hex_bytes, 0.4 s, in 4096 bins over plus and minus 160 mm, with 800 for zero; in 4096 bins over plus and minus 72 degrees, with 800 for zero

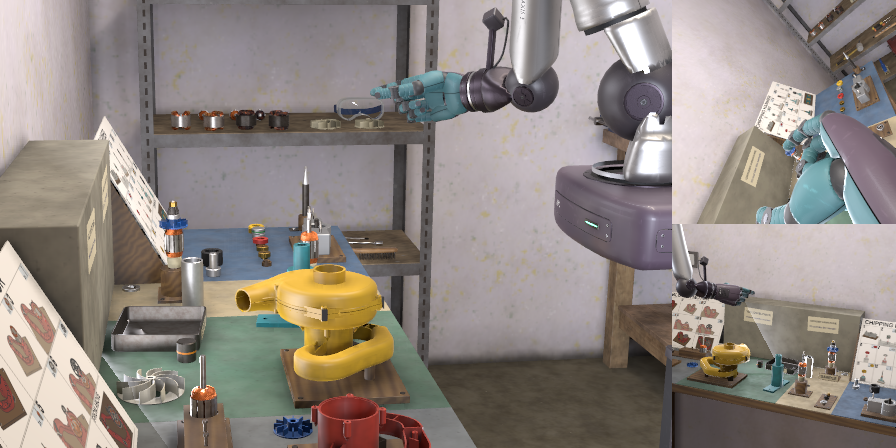R 71 194 1678, -99 14 -6, -5 8 100, 46, tips 15 5 124, 15 88 125, 6 44 74, -10 40 66, -21 39 60. Base. Camera 604, 0 23 97, 100 -1 0

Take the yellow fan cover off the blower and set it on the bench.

7F87F88B47E27DD804867800800800800800800800800800800800800800800800800800800
